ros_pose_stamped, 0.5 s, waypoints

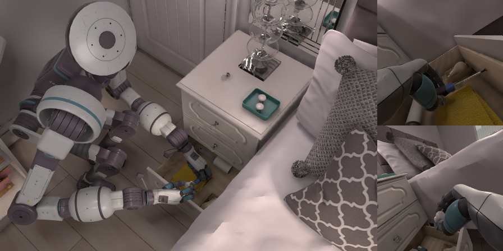R 569 -169 454, 42 76 -51, 91 -35 23, 21, tips 22 37 152, 34 78 154, 9 80 154. L 590 22 191, 23 -12 -97, -88 40 -26, 25, tips 21 -34 153, 33 -78 154, 10 -80 154. Base. Camera 793 -895 2018, -15 55 -82, 97 23 -3
right_pose: {position: {x: 0.5687, y: -0.1689, z: 0.4538}, orientation: {x: -0.681, y: -0.538, z: -0.458, w: 0.193}}
right_gripper: {position: 0.0214}
right_thumb: {thumb_x: 0.0217, thumb_y: 0.0372, thumb_z: 0.1525}
right_index: {index_x: 0.0341, index_y: 0.0777, index_z: 0.1540}
right_middle: {middle_x: 0.0089, middle_y: 0.0802, middle_z: 0.1543}
left_pose: {position: {x: 0.5898, y: 0.0222, z: 0.1914}, orientation: {x: -0.534, y: 0.835, z: -0.113, w: 0.068}}
left_gripper: {position: 0.0247}
left_thumb: {thumb_x: 0.0210, thumb_y: -0.0337, thumb_z: 0.1530}
left_index: {index_x: 0.0329, index_y: -0.0776, index_z: 0.1543}
left_middle: {middle_x: 0.0101, middle_y: -0.0800, middle_z: 0.1540}
base: {forward: 0.0000, left: 0.0000, turn_left: 0.000}

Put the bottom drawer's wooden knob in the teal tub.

right_pose: {position: {x: 0.6087, y: -0.1434, z: 0.5061}, orientation: {x: -0.678, y: -0.570, z: -0.431, w: 0.173}}
right_gripper: {position: 0.0064}
right_thumb: {thumb_x: 0.0227, thumb_y: 0.0633, thumb_z: 0.1435}
right_index: {index_x: 0.0320, index_y: 0.0659, index_z: 0.1501}
right_middle: {middle_x: 0.0086, middle_y: 0.0653, middle_z: 0.1483}
left_pose: {position: {x: 0.5882, y: 0.0205, z: 0.1915}, orientation: {x: -0.532, y: 0.836, z: -0.113, w: 0.067}}
left_gripper: {position: 0.0101}
left_thumb: {thumb_x: 0.0243, thumb_y: -0.0727, thumb_z: 0.1380}
left_index: {index_x: 0.0307, index_y: -0.0604, index_z: 0.1482}
left_middle: {middle_x: 0.0083, middle_y: -0.0633, middle_z: 0.1474}
base: {forward: 0.0000, left: -0.0001, turn_left: 0.000}
